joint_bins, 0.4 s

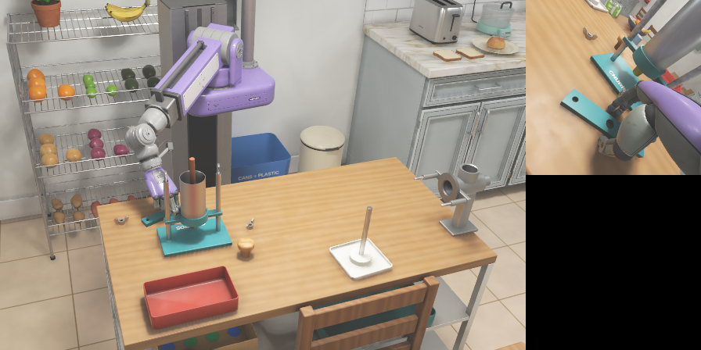R joints 48 78 35 36 -63 -73, 496 -334 16, 0 0 -100, 98 22 0, 45, tips 15 17 122, 24 77 123, 7 77 123, -8 29 71, -18 31 63. Torso joints 701. Base. Camera 1796 -728 1039, -73 40 -55, 45 89 5

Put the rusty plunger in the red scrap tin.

127 147 121 122 115 144 89 128 134 128 128 123 128 127 122 128 128 130 133 128 130 131 128 128 128 128
